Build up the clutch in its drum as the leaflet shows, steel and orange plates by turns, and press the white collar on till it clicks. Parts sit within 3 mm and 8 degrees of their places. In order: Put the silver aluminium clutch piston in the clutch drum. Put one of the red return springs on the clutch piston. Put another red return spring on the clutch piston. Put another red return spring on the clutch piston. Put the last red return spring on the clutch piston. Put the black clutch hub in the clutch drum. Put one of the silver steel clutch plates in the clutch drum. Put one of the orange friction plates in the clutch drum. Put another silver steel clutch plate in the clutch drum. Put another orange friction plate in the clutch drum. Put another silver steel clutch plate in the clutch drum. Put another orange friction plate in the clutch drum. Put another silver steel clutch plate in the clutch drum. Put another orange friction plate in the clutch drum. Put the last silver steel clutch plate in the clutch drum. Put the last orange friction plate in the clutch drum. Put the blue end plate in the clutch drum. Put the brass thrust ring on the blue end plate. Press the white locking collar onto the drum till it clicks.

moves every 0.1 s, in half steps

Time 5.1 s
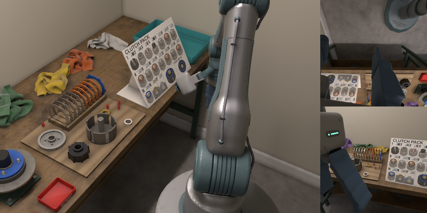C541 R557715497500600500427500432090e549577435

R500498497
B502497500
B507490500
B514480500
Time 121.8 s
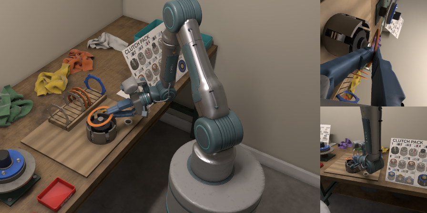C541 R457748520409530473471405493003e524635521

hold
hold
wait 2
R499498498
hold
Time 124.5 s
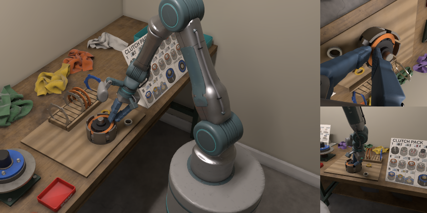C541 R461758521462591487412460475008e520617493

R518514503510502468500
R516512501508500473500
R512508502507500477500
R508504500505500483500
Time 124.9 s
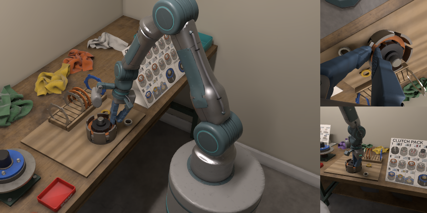C541 R464760522481598493406480473008e516618490

R504500499503500490500
hold
hold
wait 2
R502498501
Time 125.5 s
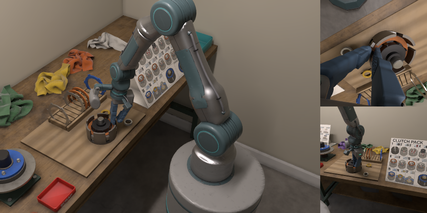C541 R464761522485599495405484473008e515619490

hold
hold
R502482499503500490500
R500466500507500483500
R498458499506500487500
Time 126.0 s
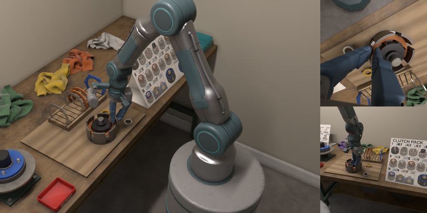C541 R464758522489599496405489472008e515618487

R496458501502498494503
R480444502501492498500
R459432504500486500500
R424440508503472499500
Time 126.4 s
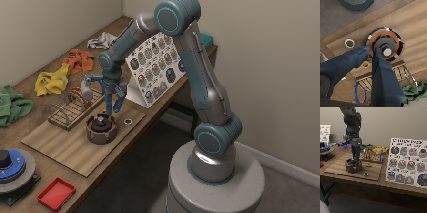C541 R459746523494600497406493467011e518615483

R392462512503460497500
R374484513502456496500
R372494515502454496500
R371498514503454499500
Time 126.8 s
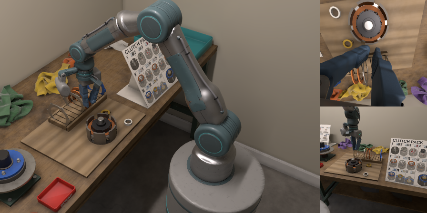C541 R433741526498600498421497439011e503624486

R375500513503454500500
R389502513503458500500
R407506510503466500500
R438510507501478502500
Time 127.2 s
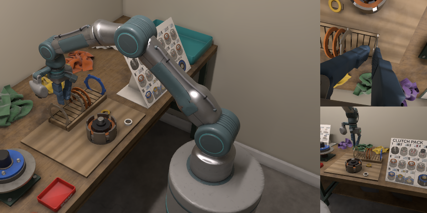C541 R408742529500600499444500417011e486640489

R465514505501486502500
R485508502
hold
hold
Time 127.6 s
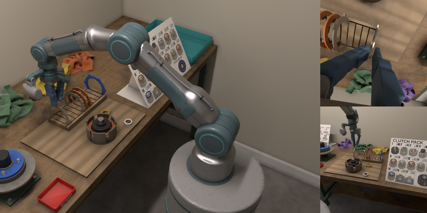C541 R402744530500600500449500414011e482645490

hold
hold
hold
R504498502
hold
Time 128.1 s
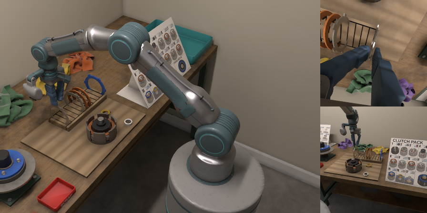C541 R403744530500600500449500414011e483645490

hold
hold
R504506500
R504518500
R504528500
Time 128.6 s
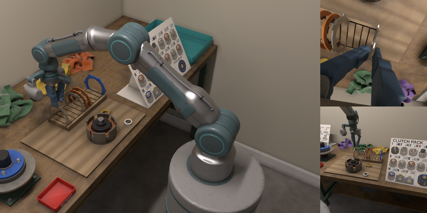C541 R403746530500600500449500414011e482645490

R503532501
R502528499
R504522500
R505510501
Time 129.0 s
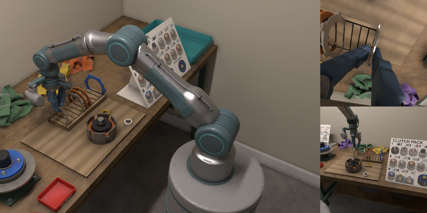C541 R403753530500600500449500414011e481648491

hold
R504496502
R503496501500500500489
hold
